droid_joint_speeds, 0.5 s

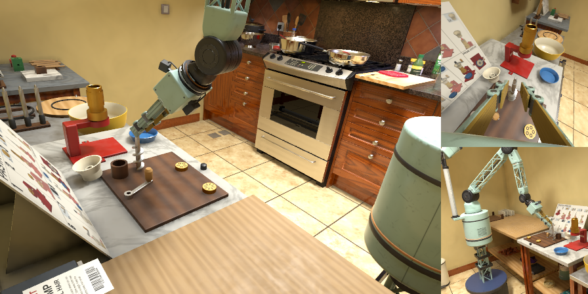R joints 145 48 126 17 -39 -3, -691 -438 948, -66 -25 -71, -36 93 1, 36. Torso joints 221. Base. Camera 64 -814 1299, -66 61 -44, 65 76 7

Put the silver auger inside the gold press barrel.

[0.02, 0.07, -0.09, -0.02, 0.02, -0.01, 0.83, 0.000, 0.000, 0.000, 0.000]
